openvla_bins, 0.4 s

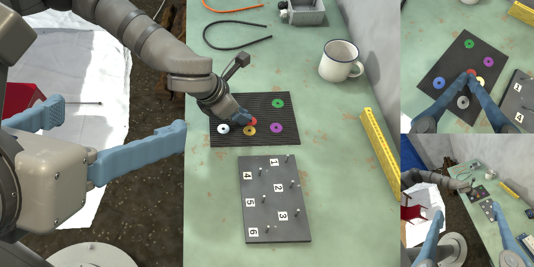R -90 -10 353, 27 -25 93, 95 21 -22, 124. L 106 -41 847, 50 29 81, 44 72 -53, 0. Camera 692, -3 -58 -82

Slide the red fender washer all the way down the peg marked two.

128 128 128 128 128 128 255 144 127 129 128 128 128 1
